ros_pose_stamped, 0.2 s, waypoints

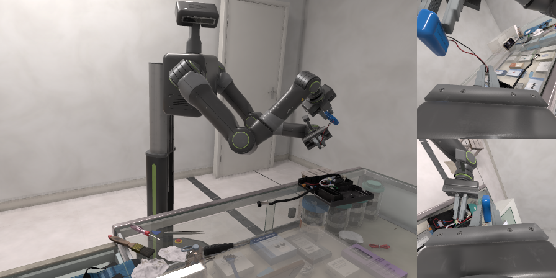R 646 -142 294, 45 68 -58, 66 18 73, 19. L 636 -154 178, 6 -100 4, -79 -7 -61, 7. Camera 490 -1335 478, -24 93 -26, 96 26 4
right_pose: {position: {x: 0.6460, y: -0.1422, z: 0.2942}, orientation: {x: 0.445, y: 0.768, z: 0.459, w: 0.028}}
right_gripper: {position: 0.0186}
left_pose: {position: {x: 0.6358, y: -0.1538, z: 0.1783}, orientation: {x: 0.325, y: -0.613, z: 0.656, w: 0.296}}
left_gripper: {position: 0.0067}

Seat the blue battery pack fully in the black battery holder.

right_pose: {position: {x: 0.6543, y: -0.1410, z: 0.2882}, orientation: {x: 0.507, y: 0.744, z: 0.435, w: 0.022}}
right_gripper: {position: 0.0088}
left_pose: {position: {x: 0.6369, y: -0.1561, z: 0.1739}, orientation: {x: 0.345, y: -0.612, z: 0.646, w: 0.298}}
left_gripper: {position: 0.0000}
